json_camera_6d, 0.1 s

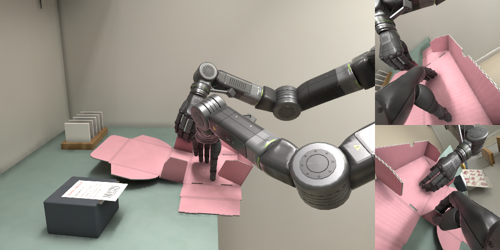R 4 41 1089, -31 91 29, -10 28 -96, 0, tips 15 40 124, 20 52 125, 4 53 125, -13 53 122, -27 51 109. L 69 122 963, 0 95 31, -1 31 -95, 96, tips 15 13 123, 21 -105 124, 5 -106 125, -13 -107 122, -28 -104 103. Base. Camera 1200, -1 -96 -28
{"right": {"position": [0.004, 0.041, 1.089], "rotation": [0.947, 0.322, -0.004, -0.098, 0.277, -0.956], "gripper": 0.000, "thumb": [0.015, 0.040, 0.124], "index": [0.020, 0.052, 0.125], "middle": [0.004, 0.053, 0.125], "ring": [-0.013, 0.053, 0.122], "little": [-0.027, 0.051, 0.109]}, "left": {"position": [0.069, 0.122, 0.963], "rotation": [1.000, 0.003, -0.005, -0.006, 0.308, -0.951], "gripper": 0.096, "thumb": [0.015, 0.013, 0.123], "index": [0.021, -0.105, 0.124], "middle": [0.005, -0.106, 0.125], "ring": [-0.013, -0.107, 0.122], "little": [-0.028, -0.104, 0.103]}, "base": [0.000, 0.000, 0.000]}

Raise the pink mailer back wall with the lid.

{"right": {"position": [0.029, 0.040, 1.087], "rotation": [0.916, 0.402, 0.021, -0.098, 0.273, -0.957], "gripper": 0.000, "thumb": [0.018, 0.062, 0.114], "index": [0.020, 0.043, 0.121], "middle": [0.004, 0.049, 0.122], "ring": [-0.012, 0.048, 0.120], "little": [-0.027, 0.051, 0.109]}, "left": {"position": [0.069, 0.129, 0.964], "rotation": [1.000, -0.003, 0.000, 0.001, 0.291, -0.957], "gripper": 0.096, "thumb": [0.016, 0.011, 0.124], "index": [0.021, -0.105, 0.124], "middle": [0.003, -0.106, 0.126], "ring": [-0.013, -0.107, 0.122], "little": [-0.028, -0.105, 0.102]}, "base": [0.000, 0.000, 0.000]}
